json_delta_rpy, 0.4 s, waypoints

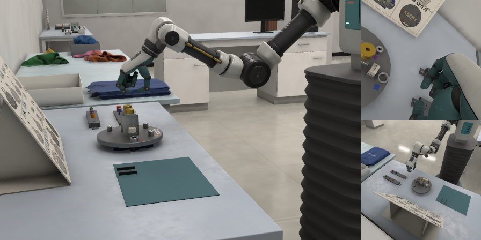R 607 -382 119, -4 -6 -100, 95 -31 -2, 10, tips 17 29 106, 18 64 107, 6 43 73, -10 40 65, -21 39 59. Base. Camera 1062 1009 407, -39 -89 -25, -91 41 -2

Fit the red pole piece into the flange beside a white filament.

{"arm": {"position": {"x": -0.4, "y": -2.2, "z": -0.7}, "rotation": {"roll": 0.1, "pitch": 0.0, "yaw": 0.0}, "grip": 0.09, "thumb": {"thumb_x": 0.0, "thumb_y": 1.0, "thumb_z": 0.1}, "index": {"index_x": 0.0, "index_y": 1.1, "index_z": 0.0}, "middle": {"middle_x": 0.0, "middle_y": 0.0, "middle_z": 0.9}, "ring": {"ring_x": 0.0, "ring_y": 0.0, "ring_z": 0.8}, "little": {"little_x": 0.1, "little_y": 0.0, "little_z": 0.8}}, "base": {"forward": -15.4, "left": -48.0, "turn_left": 3.9}}
